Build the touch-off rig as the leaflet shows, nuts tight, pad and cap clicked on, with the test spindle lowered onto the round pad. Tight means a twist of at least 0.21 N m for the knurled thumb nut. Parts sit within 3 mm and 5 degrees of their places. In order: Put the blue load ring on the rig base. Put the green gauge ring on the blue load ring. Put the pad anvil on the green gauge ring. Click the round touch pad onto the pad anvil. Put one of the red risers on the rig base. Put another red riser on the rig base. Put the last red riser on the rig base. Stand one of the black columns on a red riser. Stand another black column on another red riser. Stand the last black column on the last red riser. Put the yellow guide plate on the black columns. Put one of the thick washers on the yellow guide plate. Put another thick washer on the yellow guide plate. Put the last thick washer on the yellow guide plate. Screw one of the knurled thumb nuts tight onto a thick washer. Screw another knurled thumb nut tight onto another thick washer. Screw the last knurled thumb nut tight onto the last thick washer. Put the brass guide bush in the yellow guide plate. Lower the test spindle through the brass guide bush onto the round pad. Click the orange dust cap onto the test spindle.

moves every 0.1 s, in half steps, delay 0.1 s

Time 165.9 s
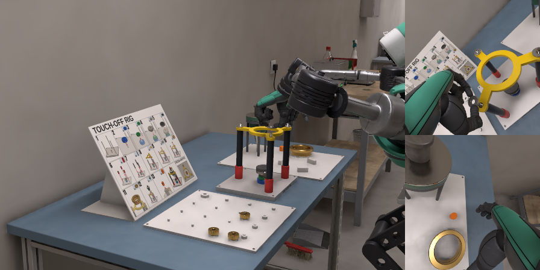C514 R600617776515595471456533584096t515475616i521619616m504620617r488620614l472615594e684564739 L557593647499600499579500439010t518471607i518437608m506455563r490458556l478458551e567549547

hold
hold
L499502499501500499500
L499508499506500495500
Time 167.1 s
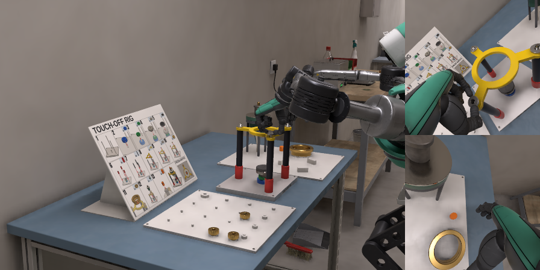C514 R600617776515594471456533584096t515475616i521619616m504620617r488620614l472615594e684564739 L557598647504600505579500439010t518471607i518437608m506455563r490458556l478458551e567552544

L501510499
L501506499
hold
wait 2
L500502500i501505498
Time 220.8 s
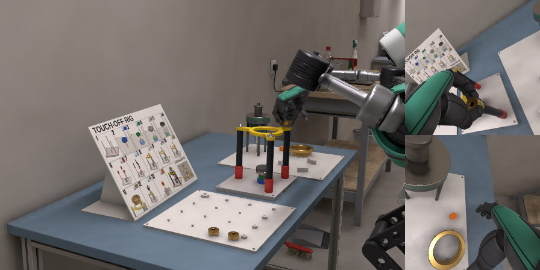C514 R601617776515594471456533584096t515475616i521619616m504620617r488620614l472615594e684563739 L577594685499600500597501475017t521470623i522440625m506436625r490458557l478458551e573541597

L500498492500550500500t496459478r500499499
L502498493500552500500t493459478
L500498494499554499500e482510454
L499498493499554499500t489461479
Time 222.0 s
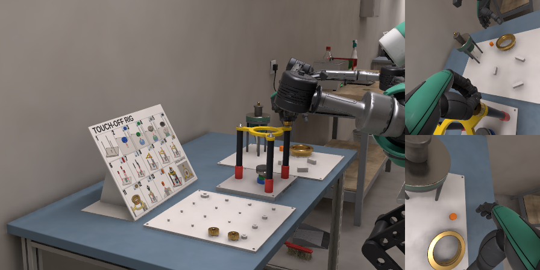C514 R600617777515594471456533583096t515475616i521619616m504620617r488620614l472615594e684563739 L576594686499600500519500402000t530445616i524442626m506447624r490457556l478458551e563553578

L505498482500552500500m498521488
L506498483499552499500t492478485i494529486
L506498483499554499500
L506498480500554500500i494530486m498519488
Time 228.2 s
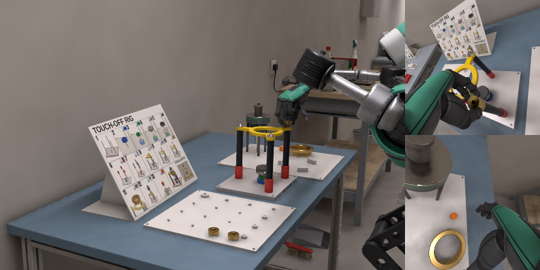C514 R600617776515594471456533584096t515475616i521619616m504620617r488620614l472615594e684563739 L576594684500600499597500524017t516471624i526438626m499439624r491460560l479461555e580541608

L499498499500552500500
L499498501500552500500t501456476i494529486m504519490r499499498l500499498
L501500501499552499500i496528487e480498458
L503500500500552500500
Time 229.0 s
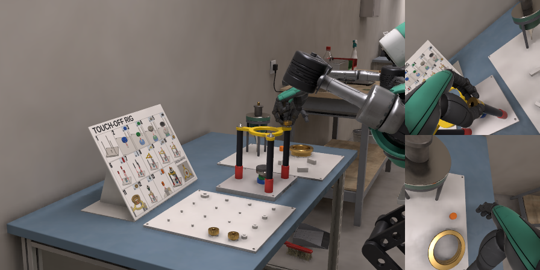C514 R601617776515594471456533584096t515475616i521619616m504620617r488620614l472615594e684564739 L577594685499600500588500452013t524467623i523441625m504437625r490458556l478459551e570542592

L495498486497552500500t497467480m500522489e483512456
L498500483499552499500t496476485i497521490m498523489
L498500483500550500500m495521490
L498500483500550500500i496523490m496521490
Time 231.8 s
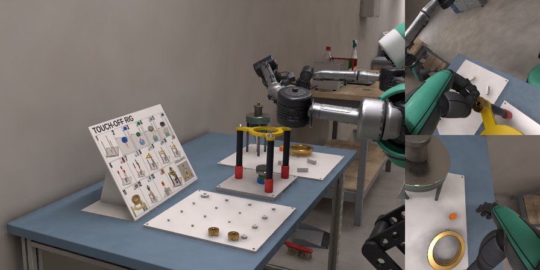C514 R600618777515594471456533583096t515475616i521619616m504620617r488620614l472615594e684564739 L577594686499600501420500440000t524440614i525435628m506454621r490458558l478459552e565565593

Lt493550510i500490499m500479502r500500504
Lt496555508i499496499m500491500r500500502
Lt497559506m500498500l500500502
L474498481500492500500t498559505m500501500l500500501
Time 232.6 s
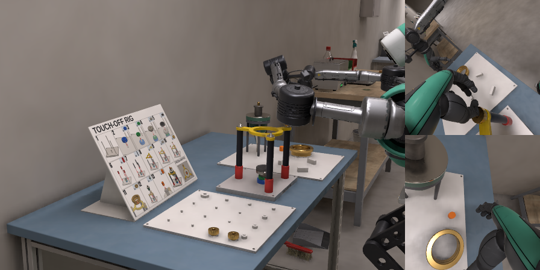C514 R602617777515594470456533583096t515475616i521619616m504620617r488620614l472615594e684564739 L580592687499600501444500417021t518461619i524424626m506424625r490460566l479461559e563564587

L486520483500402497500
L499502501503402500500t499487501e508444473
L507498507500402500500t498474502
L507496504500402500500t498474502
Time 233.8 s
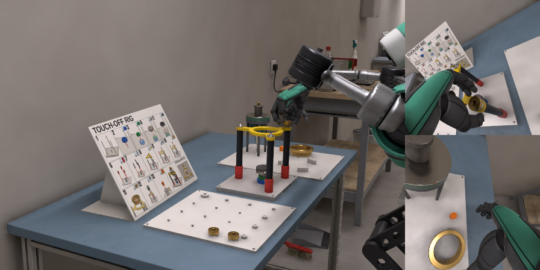C514 R601617776515595471456533584096t515475616i521619616m504620617r488620614l472615594e684563739 L576593684500600501600500495042t515482625i524424626m506424625r490460566l479461559e575538598

L503498500497442500500
L503500500497478500500
hold
hold
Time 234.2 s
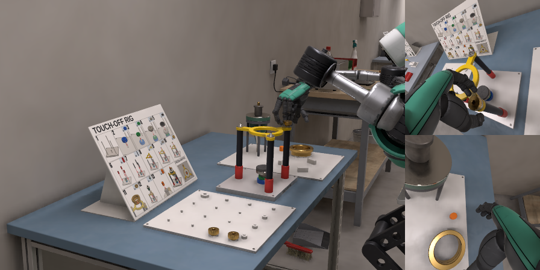C514 R600617776515594471456533584096t515475616i521619616m504620617r488620614l472615594e684564739 L576594684500600500596500529042t515482625i524424626m506424625r490460566l479461559e581540609

hold
hold
L500502500t500495500i500506500m500505500
L500504500
Lt500495500i500506500m500505500
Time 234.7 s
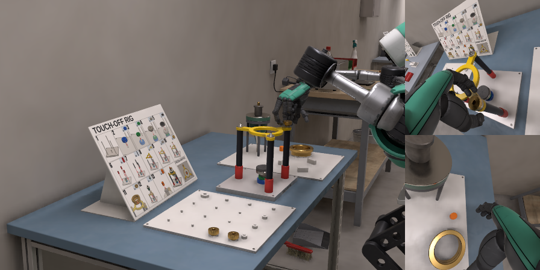C514 R600617776515595471456533584096t515475616i521619616m504620617r488620614l472615594e684563739 L576594684500600499596500529042t515482625i524425626m506425625r490460566l479461559e581540609

Lt500495500i500506500m500505500
Lt500495500i500506500m500505500
Lt500495500i500506500m500505500
Lt500497500i500502500m500505500
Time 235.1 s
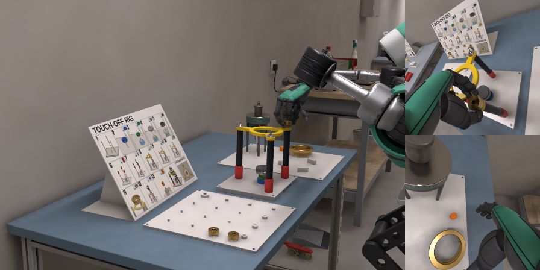C514 R600617776515595471456533584096t515475616i521619616m504620617r488620614l472615594e684563739 L576594684500600499596500529026t515475625i524434626m506432625r490460566l479461559e581540609

L501500499t501490497i499506498m500504498
Lt503471489i498515494m499512494r500499498l500499498
Lt505456478i496523491m499520490r500500497l501500497
Lt506454475i496525489m499522489r500500497l501499497
Lt506454475i496526489m499523489r500500497l501499498
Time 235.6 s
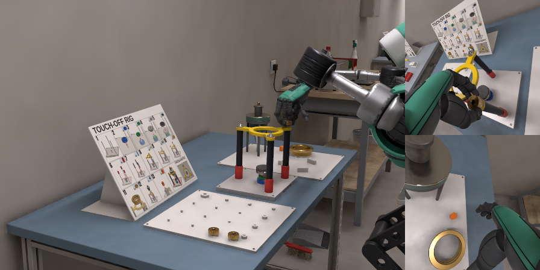C514 R600617776515594471456533584096t515475616i521619616m504620617r488620614l472615594e684564739 L576594684500600499596500529021t515471624i524436625m506435625r490460564l479461557e581540609

Lt506455475r500500497l501500498
L499498499i493523490r500500497l500500498
L499498496500502500500i491518492m501524488r500500497l500500498
L497498494500520500500
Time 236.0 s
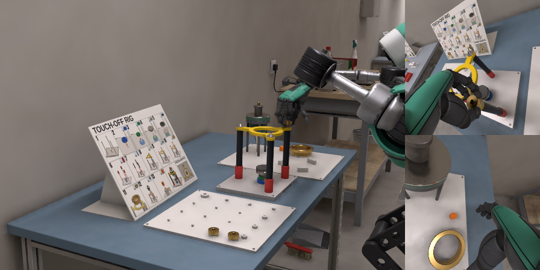C514 R601617776515594471456533584096t515475616i521619616m504620617r488620614l472615594e684563739 L577594685500600499596500528016t513469624i528442624m503434625r490460560l479460554e581540609

L499498493500538500500t509456475m502525487r500499497l500499498
L499498493500548500500
L497498494500552500500i494521490l500499498
L499500493500552500500
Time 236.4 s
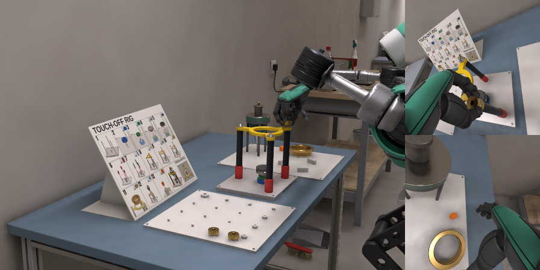C514 R600617776515594471456533584096t515475616i521619616m504620617r488620614l472615594e684563739 L577594684500600499600500502018t518470624i525440625m510434625r490459557l479459552e578539604

L499500493500552500500m494524488r499499499l500499499
L500498492499552499500
L500498492500552500500t499457476r500499499
L500498492500552500500e480506456
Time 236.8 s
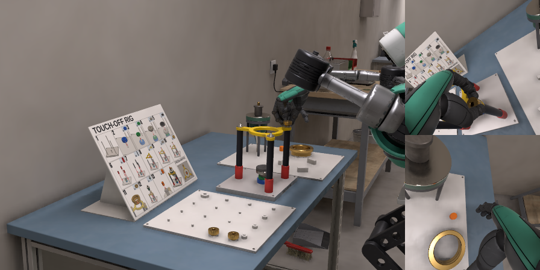C514 R600617776515594471456533584096t515475616i521619616m504620617r488620614l472615594e684564739 L576594685500600499595500470016t524468623i521439625m510436624r490458556l478458551e573540596

L500498492500552500500t494459477r500499499
L499498490500552500500
L496498487499552499500t497465479i498522491m495523490
L498498483500552500500t496478486
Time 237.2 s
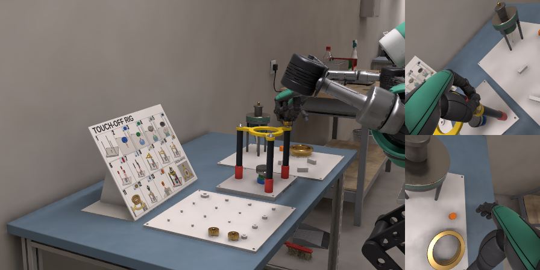C514 R601617777515594471456533583096t515475616i521619616m504620617r488620614l472615594e684564739 L577594686499600500575500433000t526448616i521443623m509440623r490457556l478458551e569543588

L498498483500552500500
L500498486500552500500t494477485i494524489m503519490e486520461
L503498486500552500500m504517491e491516470
L503498486500552500500t494477485i493526488m503517491
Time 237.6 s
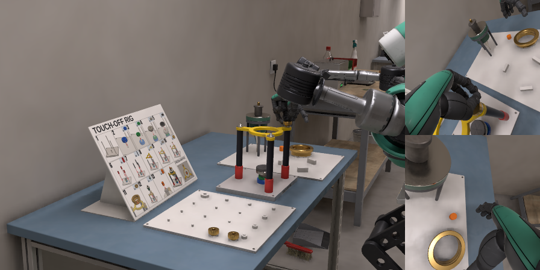C514 R600617777515594471456533583096t515475616i521619616m504620617r488620614l472615594e684563739 L576594686499600500545500411000t529445616i525441625m503445622r490457556l478458551e565548581

L503498486500552497500t493478485i494527488m501518490
L507496487500552497500i495527488
L509496489500552500500i495528487m499517490
L510496488500552500500t491480486m500516491
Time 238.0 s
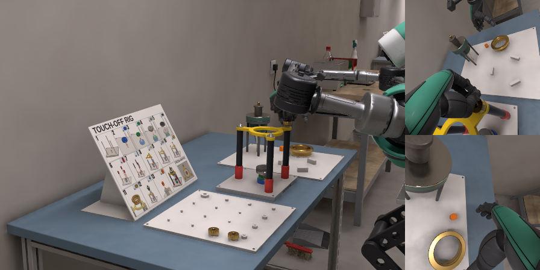C514 R600617777515594471456533583096t515475616i521619616m504620617r488620614l472615594e684563739 L575594685499600500510500401000t531442614i523441626m505449622r490457556l478458551e563553577

L512496486500554500500
L512496486500554500500i495529486
L510498485500554500500t492480486m499514491
L510498485499554499500i495530486e501520518
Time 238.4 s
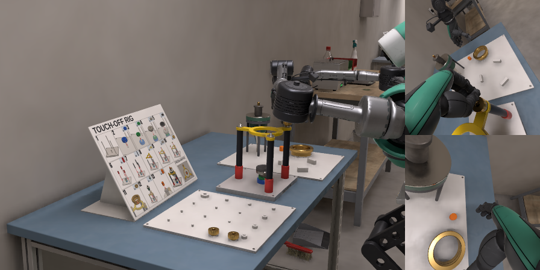C514 R600617777515594471456533583096t515475616i521619616m504620617r488620614l472615594e684563739 L575594686498600500473500404000t530440614i523441626m505453621r490457556l478458551e562559579

L512498483499554499500i495531486
L510498482500554500500
L510498482500554500500t492481486i494532485m499511492
L508496482499554501500i494533485
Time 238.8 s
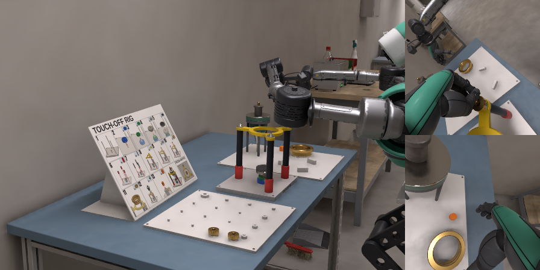C514 R600618777515594471456533583096t515475616i521619616m504620617r488620614l472615594e684563739 L576594686499600501440500420000t531439614i523440627m505456620r490457556l478458551e563563585

L508496482499552501500
L505498482499534501500t491480486
Lt491479485m500504497
hold
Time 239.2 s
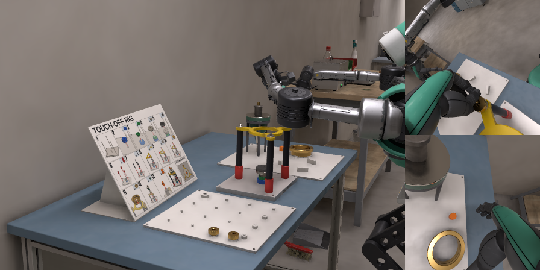C514 R601618777515594471456533583096t515475616i521619616m504620617r488620614l472615594e684563739 L577594686499600501420500440000t531440615i523441627m505463616r490457556l478458551e565566593

hold
L501496480t493480485i494531486m500503498
L501492480t490492494i497522491m500494503r500501502l500501501
Lt490520507i500501498m501476508r500501504l501501503
Lt484539510i501486498m501464509r500502508l501503506
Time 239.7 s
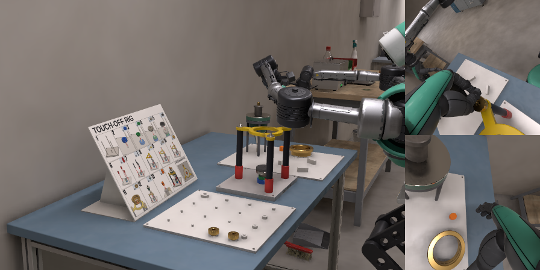C514 R600618777515594471456533583096t515475616i521619616m504620617r488620614l472615594e684563739 L577594686499600501420500440000t532440615i525440627m505462616r490458556l478458551e565566593

Lt482544510i498487498m501463509r500501505l501502507
Lt479552511i499488499m502459511
L503488483t476562512m502455513r500500502
L502490482499496499500t473566510m503453511r500500502l500500501
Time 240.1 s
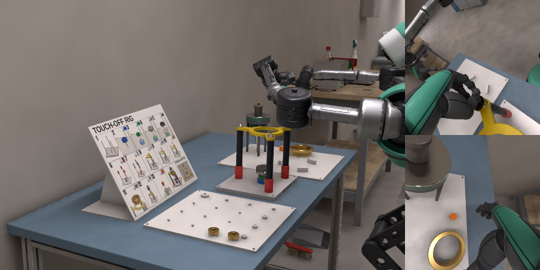C514 R600617777515594471456533583096t515475616i521619616m504620617r488620614l472615594e684563739 L577592686499600501420500440004t526451615i524426625m506437622r490459563l479461559e565566593

L492514491499462499500t480546501m500493501r500500502l500500501e488496461
L491512503501428499500t496506500m499508500r500500502e484484436
L497500503501408501500t507483502m499513500e487468430
L504494499501404501500t510479503
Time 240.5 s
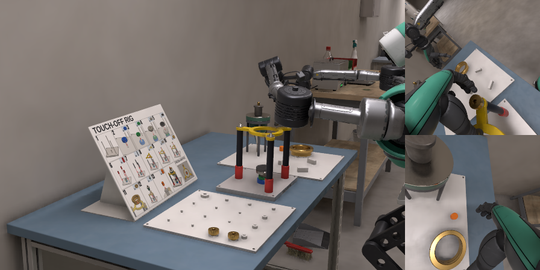C514 R600617776515594471456533584096t515475616i521619616m504620617r488620614l472615594e684563739 L576594684499600500445499416063t506501623i524425625m506419626r490460565l479461560e563563585

L506494497503404500500t507486501
L503496497501404499500e509440475
L500500500501402499500
L499498501500402500500
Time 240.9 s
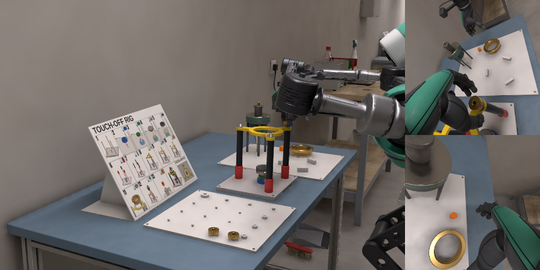C514 R601616776515595471456533584096t515475616i521619616m504620617r488620614l472615594e684564739 L577593683499600499512499401043t515483624i524425625m506424625r490460566l479461560e563554577

L501498501500402500500
L501498501500402500500e529450555
L501498501499402501500
L500498500499402501500
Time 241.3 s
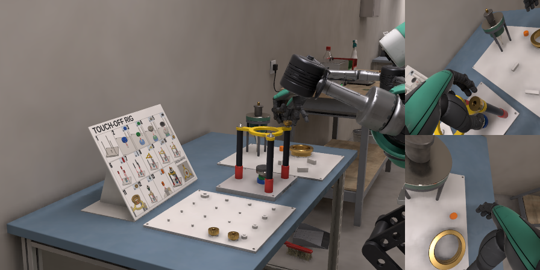C514 R600617776515594471456533584096t515475616i521619616m504620617r488620614l472615594e684564739 L576594684500600500573500432043t515482624i524425625m506424625r490460566l479461560e567543583

L503500500499402501500e543476583
L503500500499402501500
L503498500499402501500
L501500499499410499500
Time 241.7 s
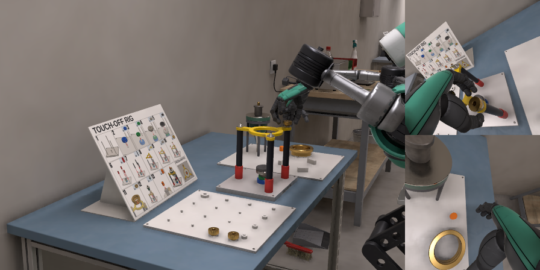C514 R600617776515595471456533584096t515475616i521619616m504620617r488620614l472615594e684564739 L576593684500600500599500486043t515482624i524425625m506424625r490460566l479461560e576538599

L501500499499442499500
L501500499497476500500
hold
hold
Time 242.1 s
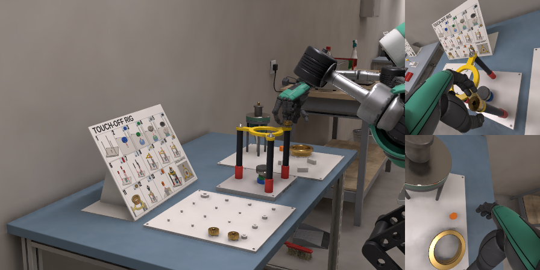C514 R600617776515594471456533584096t515475616i521619616m504620617r488620614l472615594e684564739 L576593684500600500596500529043t515482624i524425625m506424625r490460566l479461560e581539609

L503504500t500499500i500502500m500503500e496510501
L503506500t500496500i500505500m500505500e492516500
Lm500505500
L499500499t500495500i500505500m500505500
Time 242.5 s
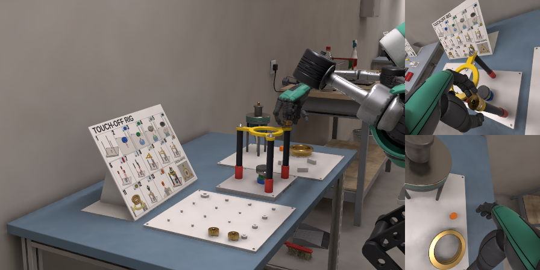C514 R600617776515595471456533584096t515475616i521619616m504620617r488620614l472615594e684564739 L576594684500600499596501529037t515480624i524428625m506428625r490460566l479461560e580541609

Lt500496500i500504500m500505500
L500500500t500496500i500505500m500505500
Lt500495500i500505500m500505500
Lt500495500i500505500m500505500
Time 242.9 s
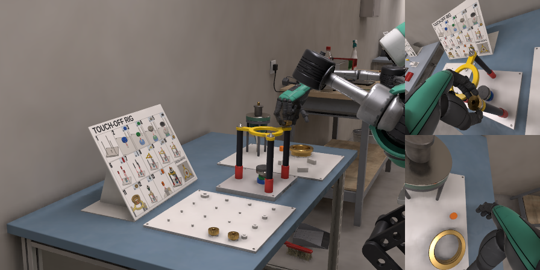C514 R600617776515595471456533584096t515475616i521619616m504620617r488620614l472615594e684563739 L576594684500600499596501529028t515476624i524433625m506433625r490460566l479461560e580542609

Lt500499500i500502500m500499500
Lt502482495i499508498m500508497r500500499l500500499
Lt504465486i497516494m499517492r500500497l501500497
Lt505459481i497520492m499521490
Lt504467486i498517494m499517492r500500497
Lr500500497l501500497
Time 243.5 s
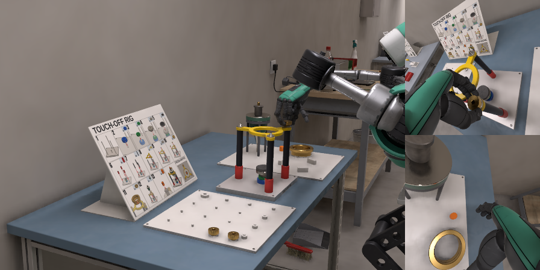C514 R600617776515594471456533584096t515475616i521619616m504620617r488620614l472615594e684563739 L576594684500600499596501529021t515472624i523436625m506435625r490460564l479461558e580542609

L500498500500504500500i497516494
L500498500500520500500r500500497
L500498500501540499500r500500497l500500498
L500498500501550499500
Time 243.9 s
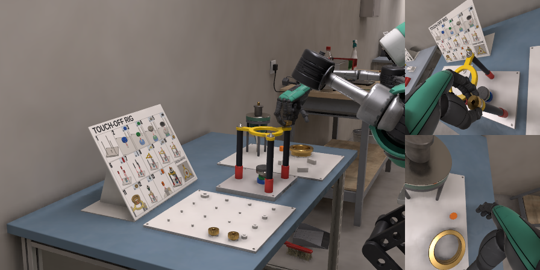C514 R600617776515594471456533584096t515475616i521619616m504620617r488620614l472615594e684563739 L576594684500600499597501524021t516472624i524436625m506435625r490460560l480461555e579541608

L500498500500552500500t501466485i497518493m500517492r500499498l500499498
L499498501500552500500t500462482i497521492m500518491
L500498503500552500500t498458478i497523490m500519490r499499498l500499499e480498458
L500498503500554500500t496457477i497524490m500519490r499499499l500499499
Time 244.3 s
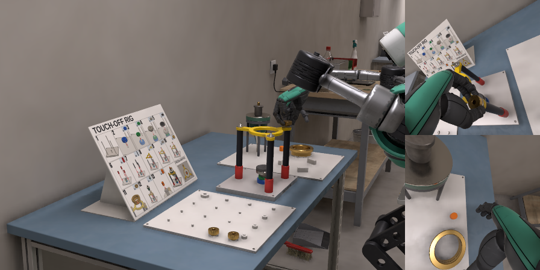C514 R600617776515595471456533584096t515475616i521619616m504620617r488620614l472615594e684563739 L576594683500600499599500484019t524471624i523436625m505438624r491459558l479460552e574541600

L500498503500552500500t494457477
L501498501501540499500t492458477r500498499l500499499
L503498500501526499500i500525489
L500498500500518500500t489459478
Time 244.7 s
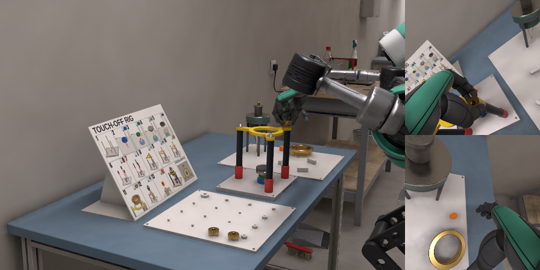C514 R600617776515595471456533584096t515475616i521619616m504620617r488620614l472615594e684564739 L576595684500600499589500454017t526469623i519436625m503439624r490458556l478459551e570542592

L501498499500518500500
L500496494500518500500t488460478i504525489m502520489
L499496493501520499500
L499498493500530500500e491502473
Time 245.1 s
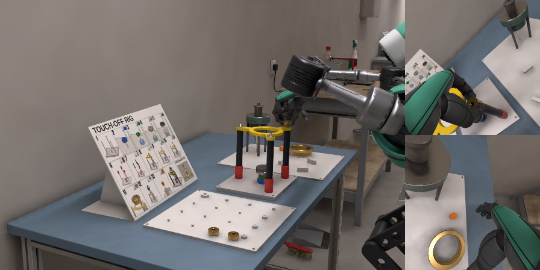C514 R601617776515594471456533584096t515475616i521619616m504620617r488620614l472615594e684564739 L577594685499600500582501443014t525467623i517438624m507437624r490457556l478458551e569544589

L498498489500542500500t498462478i502519492m497520490
L495498483497548500500t498468481i502517493m497520491
L495498480499550499500t497479487i502517493m498520491
L496498481500550500500t496479487i499520492
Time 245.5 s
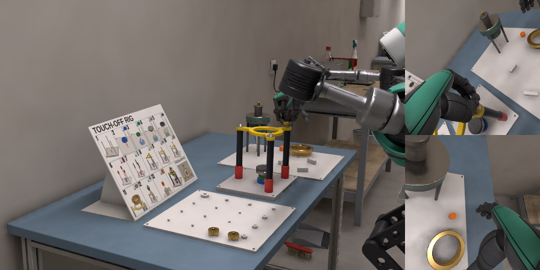C514 R601617777515594471456533583096t515475616i521619616m504620617r488620614l472615594e684563739 L577594686499600499560500420000t527448616i523442623m501442622r490457556l478458551e566546584

L500498486500550500500t494479486i493522491m504519491
L502498484499550499500t493478486m502519490
L503498486500552497500i497524489m501519490e491524478
L506498486500552497500t492479486i494526488m500519489e492524483
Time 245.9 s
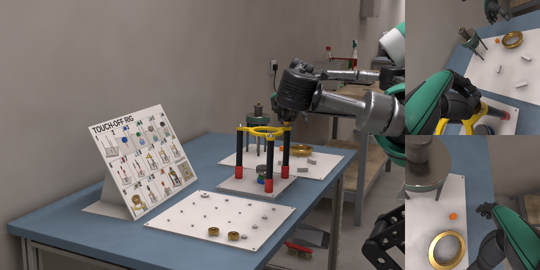C514 R600617777515594471456533583096t515475616i521619616m504620617r488620614l472615594e684563739 L576594685498600500532500405000t530445615i524441625m504446622r490457556l478458551e564551579

L508498485499552499500t492479486e493524490
L509498486499552499500m499518490
L509498486499552499500i495526488
L510498485499552499500t491480486m499517490
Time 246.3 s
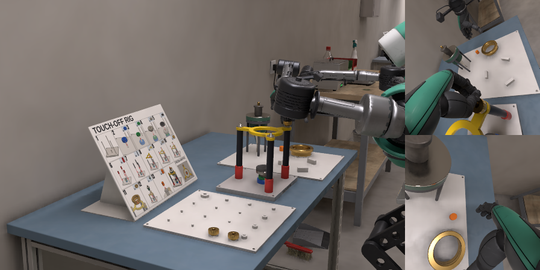C514 R600618777515594471456533583096t515475616i521619616m504620617r488620614l472615594e684563739 L575594686499600500491500400000t531442615i523442625m505451622r490457556l478458551e562556578

L509498483499552499500i495527487
L509498483499552499500i495528487
L509498483499552499500t492481486
L508498482499554499500i495529487m499514491
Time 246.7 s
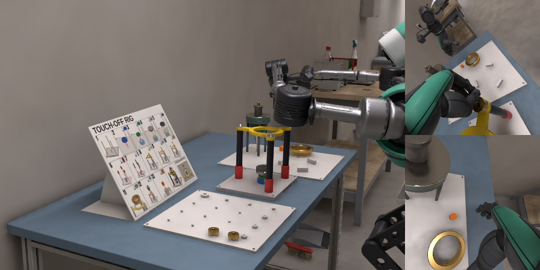C514 R600617777515594471456533583096t515475616i521619616m504620617r488620614l472615594e684563739 L576594686499600501460500408000t530441614i523441626m505454621r490457556l478458551e562562582

L508498482497554500500e508510531
L506498480497552500500t492481487i495530486e509504536
L505498479497550500500i494531485m499511491e509502533
L503498480499532499500t492480486
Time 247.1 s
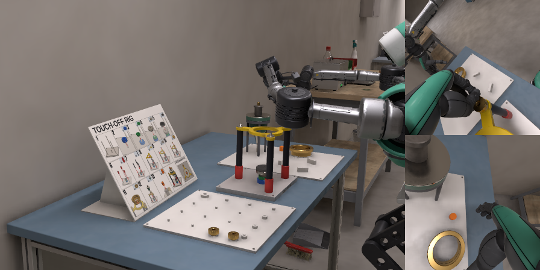C514 R600617777515594471456533583096t515475616i521619616m504620617r488620614l472615594e684563739 L576594686499600501429500429000t531440614i523441626m505460619r490457556l478458551e564565589

L501498480497514500500m499508494
Lm500504498
hold
Lt493481486i495528488m500503498
